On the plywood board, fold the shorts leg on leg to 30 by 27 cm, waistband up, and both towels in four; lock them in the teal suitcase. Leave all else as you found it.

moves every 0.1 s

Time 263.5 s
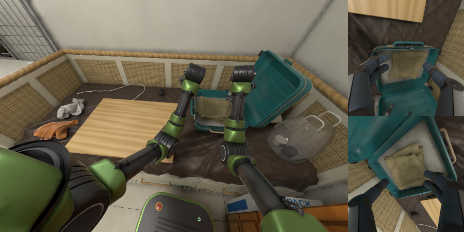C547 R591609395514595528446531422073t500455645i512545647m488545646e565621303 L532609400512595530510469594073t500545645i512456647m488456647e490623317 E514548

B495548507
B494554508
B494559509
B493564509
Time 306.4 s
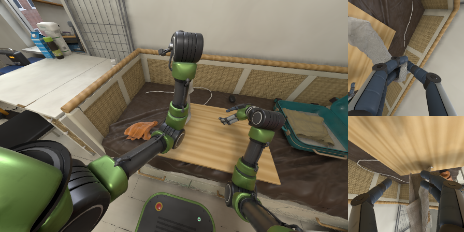C549 R573625360456575550438515423060t500461645i512538647m488538646e569652266 L506561387502574567480434573000t500505646i512496647m488495646e496614319 E514548

R511497496 L514494488
R507498497500501502500 L509496492
L504498496500501500500
hold
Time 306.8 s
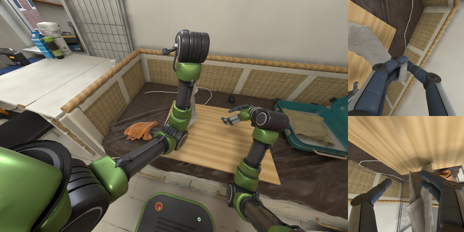C549 R576624359455573551436513424060t500461645i512538647m488538646e571652266 L510559385502574568483434573000t500505646i512496647m488495646e499613318 E514548

hold
hold
hold
hold
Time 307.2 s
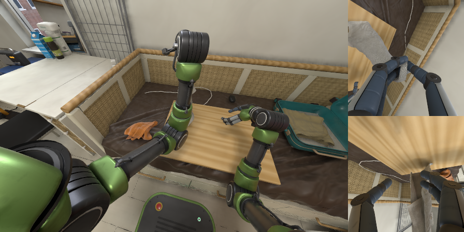C549 R576624359455574551436513424060t500461645i512538647m488538646e571652266 L510559385503574567483434573000t500505646i512496647m488495646e499613318 E514548

R499499500 L498499499
R498499500 L497500499
hold
hold
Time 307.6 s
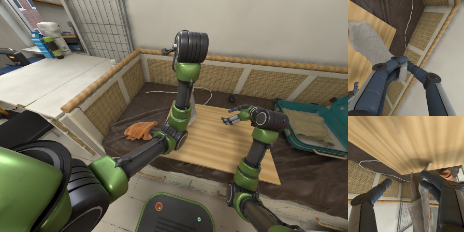C549 R576624359455574550436513424060t500461645i512538647m488538646e571652266 L510559385503574567483434573000t500505646i512496647m488495646e499613318 E514548

hold
hold
hold
hold
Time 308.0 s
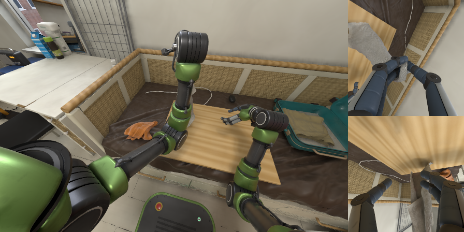C549 R576624359455574551436513424060t500461645i512538647m488538646e571652266 L510560385503574567483434573000t500505646i512496647m488495646e499613318 E514548

hold
hold
hold
hold
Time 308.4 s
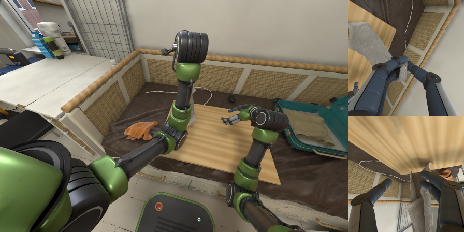C549 R576624359455574551436513424060t500461645i512538647m488538646e571652266 L510560385503574567483434573000t500505646i512496647m488495646e499613318 E514548

hold
hold
hold
hold
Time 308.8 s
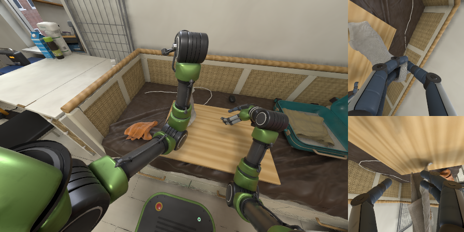C549 R576624359455574551436513424060t500461645i512538647m488538646e571652266 L510560385503574567483434573000t500505646i512496647m488495646e499613318 E514548

hold
R499498500t500501500i500499499m500499500
R495495503500498499500t500505500i500495499m500495500
R491491507500495498500i500495500
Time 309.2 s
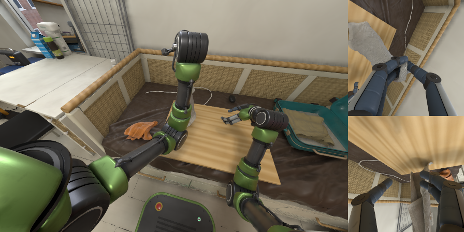C549 R575624359455574550437513424055t500463645i512536646m488536647e571652266 L510560385503574567483434573000t500505646i512496647m488495646e499613318 E514548

R486487511500492498500t500505500i500495500m500495500
R483484513500490497500t500505500i500495500m500495500
R481481516500489497500i500497500m500497500
R480480517500488497500t500513497i500490498m500490498
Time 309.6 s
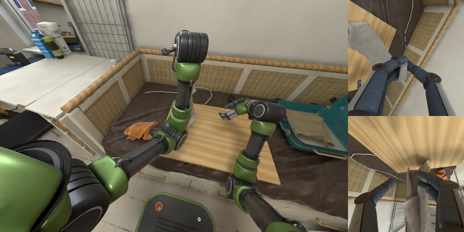C549 R570619364452575545446515417045t500469645i512531647m488531647e571648272 L510560385503574567483434573000t500505646i512496647m488495646e499613318 E514548

R479478519500487497500t500505499i500496499m500496499
R477477520500486496500t500498500i500500501m500500501
R476475521501485496500i500503501m500504501
R474474522501485496500i500503501m500503501
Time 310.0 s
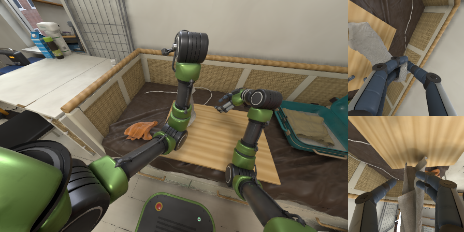C549 R563612370448577537460517410042t500470645i512529647m488529647e571642282 L510560385503574567483434573000t500505646i512496647m488495646e499613318 E514548

R474474522500485496500
R474474522500485496500
R474474523500484496500
R474474523500484496500
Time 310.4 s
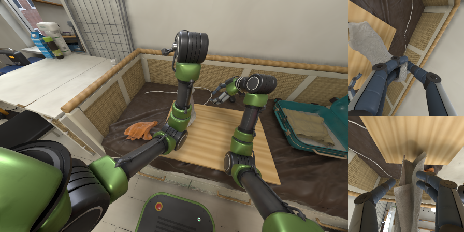C549 R556605376447579529475518405044t500469645i512530647m488530647e570633293 L510560385503574567483434573000t500505646i512496647m488495646e499613318 E514548

R474474522500485496500
R475475521500486496500
R476476520501486496500
R477477519501487496500
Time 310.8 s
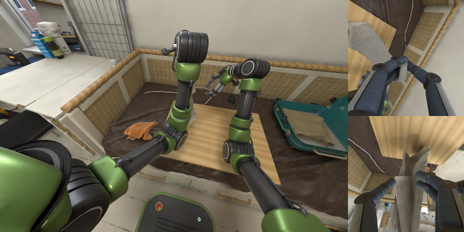C549 R547596384446582519494518402044t500469645i512530647m488530647e568622302 L510560384503574567483434573000t500505646i512496647m488495646e499613318 E514548

R479479517501488497500
R480481516500489497500
R483483514500490497500
R485485512500491498500
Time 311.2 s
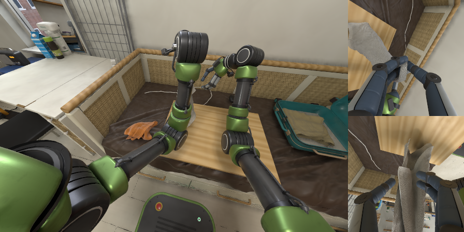C549 R541591389447584512507518402044t500469645i512530647m488530647e565613308 L510560384503574567483434573000t500505646i512496647m488495646e499613318 E514548

R490489508
L500499499
hold
hold
R499499499
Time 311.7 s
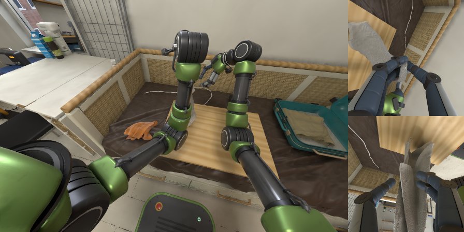C549 R539589391447584510510518402044t500469645i512530647m488530647e564609310 L510560384503574567483434573000t500505646i512496647m488495646e499613318 E514548

hold
R498501500
R495505501
R492510502500499499500
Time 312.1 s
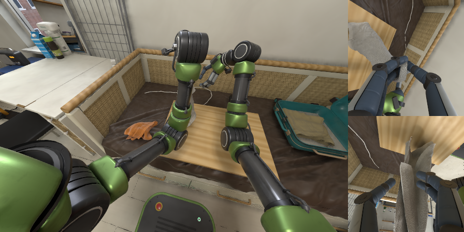C549 R538590391447584510510518402044t500469645i512530647m488530647e564609310 L510560384503574567483434573000t500505646i512496647m488495646e499613318 E514548

R489515503
R487518503
R486520504
R486521504
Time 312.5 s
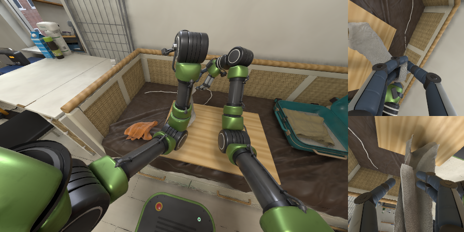C549 R534595393448585510511518402044t500469645i512530647m488530647e562612309 L510560384503574567483434573000t500505646i512496647m488495646e499613318 E514548

R485522505
R485522504
R485521504
R487518504
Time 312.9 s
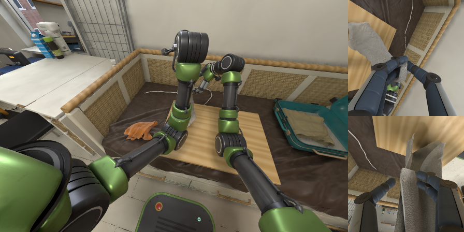C549 R530603394448585509511518402044t500469645i512530647m488530647e559615307 L510560384503574567483434573000t500505646i512496647m488495646e499613318 E514548

R488516503
R491512502
hold
hold
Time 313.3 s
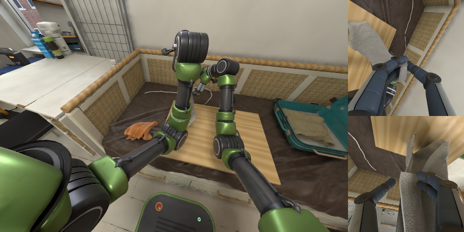C549 R527606395448585510511518402044t500469645i512530647m488530647e557617306 L510560384503574567483434573000t500505646i512496647m488495646e499613318 E514548

hold
hold
R498499499t500503501i500496500m500496500
R497499499t500504501i500495500m500495500
R495499498t500505500i500495500m500495500
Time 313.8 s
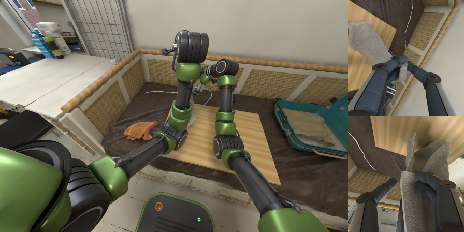C549 R527607395448585510511518402039t500471646i512527647m488527647e557617306 L510560384503574567483434573000t500505646i512496647m488495646e499613318 E514548

R496499498t500506500i500495500m500495500
R497499498t500506500i500495500m500495500
R498499498t500505500i500495500m500495500
Rt500505500i500495500m500495500
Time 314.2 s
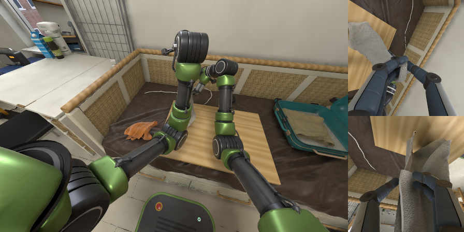C549 R526607395448585510511518402026t500478646i512521647m488521647e557618306 L510560384503574567483434573000t500505646i512496647m488495646e499613318 E514548

Rt500506500i500495500m500495500
Ri500495500m500495500
Rt500505500i500495500m500495500
Rt500506500i500495500m500495500
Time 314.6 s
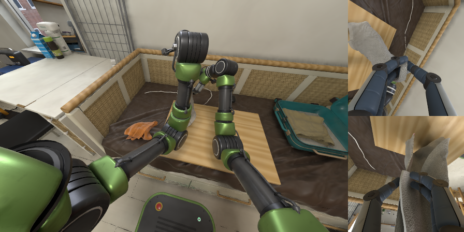C549 R525607395448585510511518402016t500483646i512516647m488516647e556618306 L510560384503574567483434573000t500505646i512496647m488495646e499613318 E514548

R499499498i500495500m500495500
Rt500506500i500495500m500494500
Rt500506500i500495500m500494500
Rt500506500i500495500m500494500
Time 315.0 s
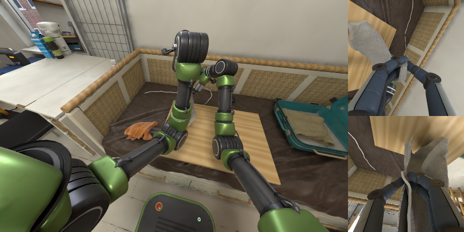C549 R525606395448585510511518402003t500490646i512510647m488510647e556618306 L510560384503574567483434573000t500505646i512496647m488495646e499613318 E514548

Rt500506500i500494500m500494500
Rt500507499i500494499m500493499
R500500498t500503499i500493499m500491498
Ri500492499m500495498
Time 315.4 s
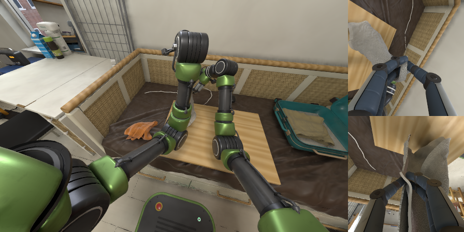C549 R525607394448585510511518402000t500491647i512507648m488509649e556618306 L510560384503574567483434573000t500505646i512496647m488495646e499613318 E514548

Rt500505498i500495499m500495498
Rt500516493i500490495m500487494
Rt500527486i500483490m500479490
Rt500533479i500476486m500473485
